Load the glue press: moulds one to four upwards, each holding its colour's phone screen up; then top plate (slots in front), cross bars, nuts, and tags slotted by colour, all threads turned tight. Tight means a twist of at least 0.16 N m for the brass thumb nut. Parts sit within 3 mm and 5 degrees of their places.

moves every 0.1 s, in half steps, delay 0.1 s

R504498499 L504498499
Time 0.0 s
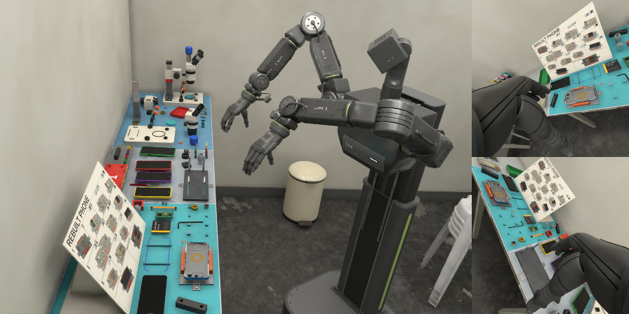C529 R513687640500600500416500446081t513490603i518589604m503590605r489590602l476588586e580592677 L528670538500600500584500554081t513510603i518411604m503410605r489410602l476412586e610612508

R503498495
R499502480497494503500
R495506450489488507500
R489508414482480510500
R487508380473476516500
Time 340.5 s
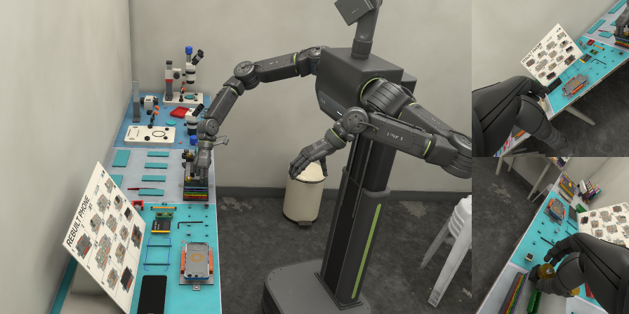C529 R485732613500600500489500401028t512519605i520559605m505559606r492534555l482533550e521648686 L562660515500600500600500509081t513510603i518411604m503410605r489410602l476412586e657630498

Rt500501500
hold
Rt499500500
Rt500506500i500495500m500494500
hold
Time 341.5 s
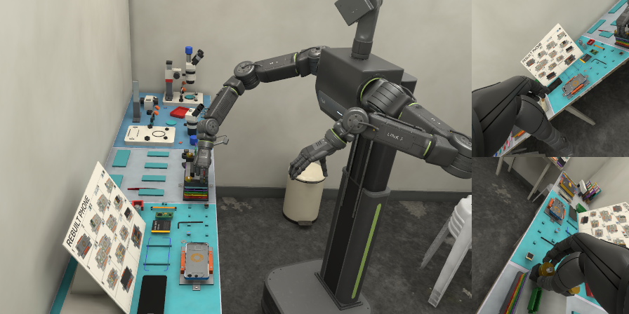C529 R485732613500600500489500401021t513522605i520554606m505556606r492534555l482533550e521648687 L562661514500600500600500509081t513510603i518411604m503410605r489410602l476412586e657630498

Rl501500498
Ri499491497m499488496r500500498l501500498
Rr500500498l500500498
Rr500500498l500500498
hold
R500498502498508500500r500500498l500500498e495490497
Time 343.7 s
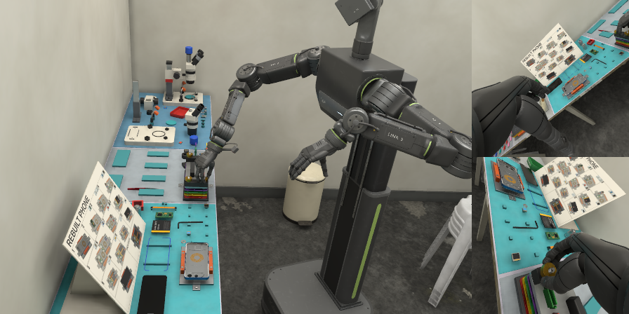C529 R485732612500600500429500429018t508524604i520551604m506557606r491536547l482535543e524651691 L562661514500600500600500509081t513510603i518411604m503410605r489410602l476412586e657630498

R500500502500500500500
Rt513530487
hold
hold
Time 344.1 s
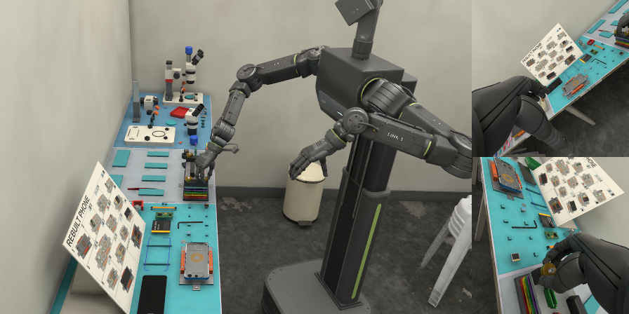C529 R485732612500600500428500431018t512524605i520551604m505557606r491536547l482535543e525652691 L562661514500600500600500509081t513510603i518411604m503410605r489410602l476412586e657630498

hold
Rt509526490i498492498m499485494
Rt504511497i499497499m500493498
Rt500499500i500500499m501500500
Ri500501500m500501500
Rt501499500i500502500m499502500
Rt501499500i500502500m499502500
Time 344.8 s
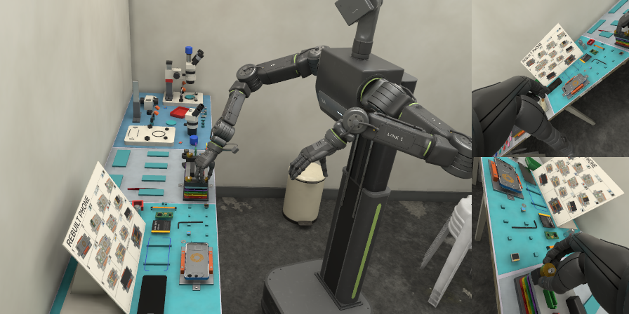C529 R485732612500600500428500431021t511522605i520553604m506558606r491536547l482535543e525652691 L562661514500600500600500509081t513510603i518411604m503410605r489410602l476412586e657630498

Rt501496500i500504500m500504500
Rt501490499i500512500m500508499r500500501l500499501
Rt501492499i500513500m500506499r500498505l500498504
R502498502t501495500i500507501r500499504l500499503
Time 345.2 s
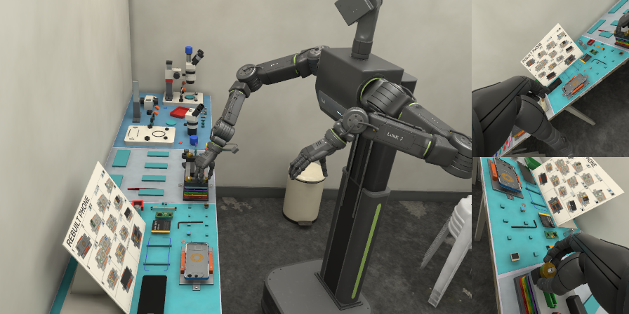C529 R485732612500600500428500431031t512517605i520559605m505563606r491536547l482535543e525652691 L562661514500600500600500509081t513510603i518411604m503410605r489410602l476412586e657630498

Rr500498504
Rt500500501r500499505l501499502
Rt500501500i500499500m500499500l501499503
hold
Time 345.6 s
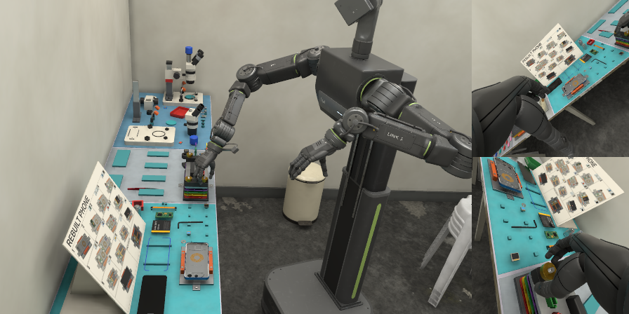C529 R485732612500600500428500431042t513512605i520566606m505566605r492533553l482533546e525652691 L562661514500600500600500509081t513510603i518411604m503410605r489410602l476412586e657630498

hold
R501470504t500504500i500495500m500496500l500500501
R499444513500502500500t500510500i500489500m500491500
R491438551498510500500t500503500i500498500m500499500
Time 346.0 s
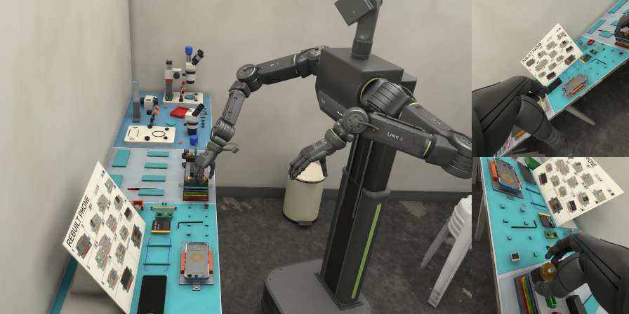C529 R485731612500600500428500431038t513514604i520564606m505565605r492533555l482532549e524652691 L562661514500600500600500509081t513510603i518411604m503410605r489410602l476412586e657630498

R483454596498520500500t501513497i499494498m500494498r500501498l500501499e519462576
R479478632500528500500t500502500i500496500m500496500r500501500l500500501
R476490647500530500500t500502500
R474498649500532500500i500500501m500499501r500500501
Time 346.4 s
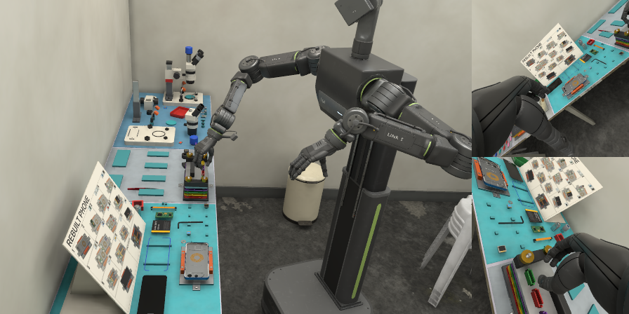C529 R482722626500600499421499438020t513524603i520556605m505557604r492534554l482533549e527645703 L562661514500600500600500509081t513510603i518411604m503410605r489410602l476412586e657630498

R472500650500532502500t500510498i499496499m500496499r500500499l500500499
R474500649500532502500t500500501i500499500m500499500r500499500l501500500
R474500649500532502500t500503499i500497499m500497499
R474500649498532502500t500497501i501502500m500501500r500500501e540470550
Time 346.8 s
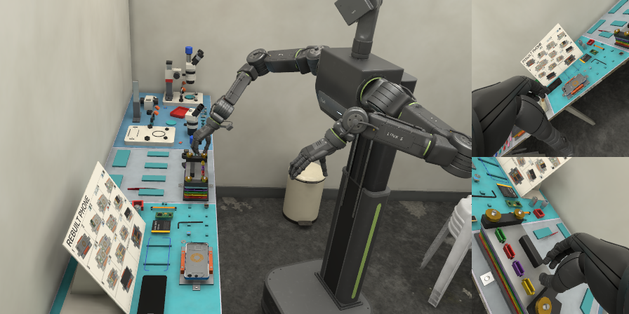C529 R478722649499600499412499453015t513527603i519554605m505554605r492534555l482532550e536641717 L562660515500600500600500509081t513510603i518411604m503410605r489410602l476412586e657630498

R474500649500532502500
R474502647500532502500m500501501
R475508645500532502500
R476536630500528502500
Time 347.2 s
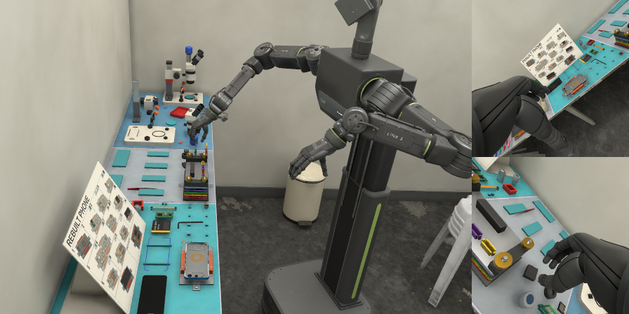C529 R473722679498600499404497474018t513525604i520555605m505555605r492534556l483532550e544636726 L562660515500600500600500509081t513510603i518411604m503410605r489410602l476412586e657630498

R482564609500524502500
R489580568500516500500
R495574534
R500548508
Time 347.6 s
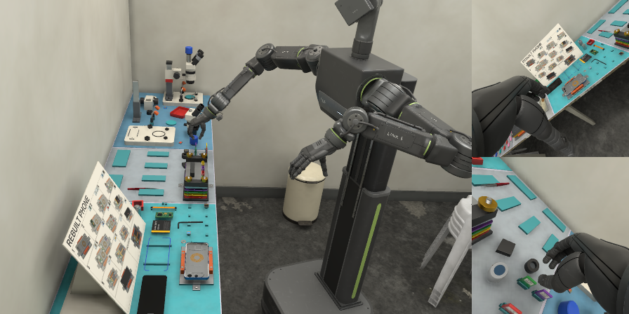C529 R469732699497600499401497489018t513524604i520555605m505555605r492534556l483532550e545639726 L562660515500600500600500509081t513510603i518411604m503410605r489410602l476412586e657630498

R502522500
hold
R504500499
hold
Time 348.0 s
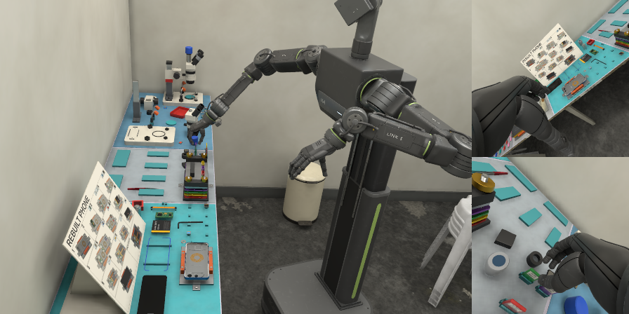C529 R469738700497600499401497490018t513524604i520555605m505555605r492534556l483532550e544643724 L562661515500600500600500509081t513510603i518411604m503410605r489410602l476412586e657630498

R502502500
R501514496502504502500
R501528494502510502500
R503536495
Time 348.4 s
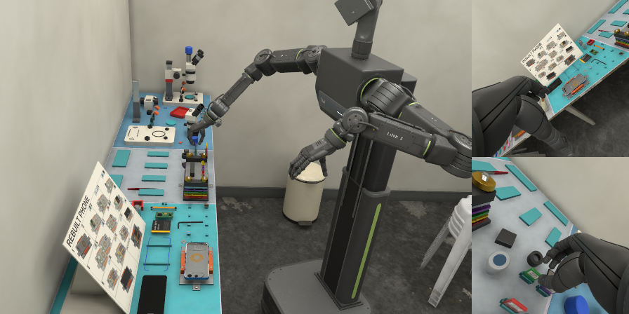C529 R469738700497600499401497490018t513524604i520555605m505555605r492534556l483532550e544644724 L562660515500600500600500509081t513510603i518411604m503410605r489410602l476412586e657630498

R503536497500508500500
R502532500
R502528500
R502518500
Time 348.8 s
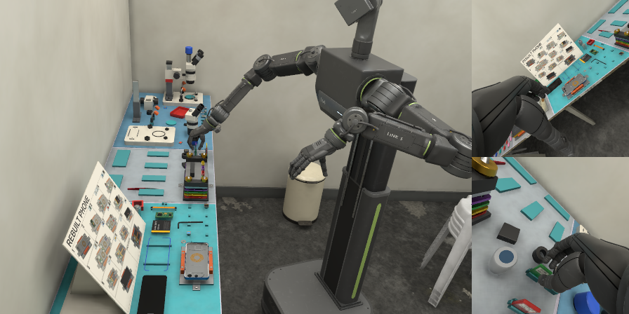C529 R469745700497600500400497495018t513524604i520555605m505555605r492534556l483532550e544650721 L562660515500600500600500509081t513510603i518411604m503410605r489410602l476412586e657630498

hold
hold
hold
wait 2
R500498500
